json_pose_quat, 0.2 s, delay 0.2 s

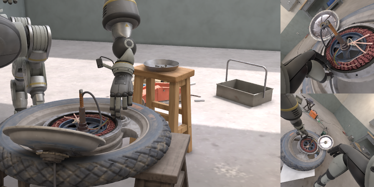R 427 64 646, 0 0 -100, 100 0 0, 81, tips 13 -10 103, 18 89 104, 3 90 105, -11 90 102, -24 88 86. L 700 282 330, 1 0 -100, -84 55 -1, 13, tips 13 -26 104, 20 -52 105, 6 -52 105, -9 -34 55, -18 -33 49. Camera 1586 -136 713, -83 46 -31, 49 87 0
{"right": {"position": [0.427, 0.064, 0.646], "rotation": [0.000, -0.707, -0.707, 0.001], "gripper": 0.081, "thumb": [0.013, -0.010, 0.103], "index": [0.018, 0.089, 0.104], "middle": [0.003, 0.090, 0.105], "ring": [-0.011, 0.090, 0.102], "little": [-0.024, 0.088, 0.086]}, "left": {"position": [0.700, 0.282, 0.330], "rotation": [0.003, -0.475, 0.880, -0.002], "gripper": 0.013, "thumb": [0.013, -0.026, 0.104], "index": [0.020, -0.052, 0.105], "middle": [0.006, -0.052, 0.105], "ring": [-0.009, -0.034, 0.055], "little": [-0.018, -0.033, 0.049]}}

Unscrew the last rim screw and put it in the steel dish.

{"left": {"position": [0.702, 0.282, 0.331], "rotation": [0.000, -0.306, 0.952, 0.000], "index": [0.020, -0.052, 0.106], "ring": [-0.009, -0.034, 0.054]}}
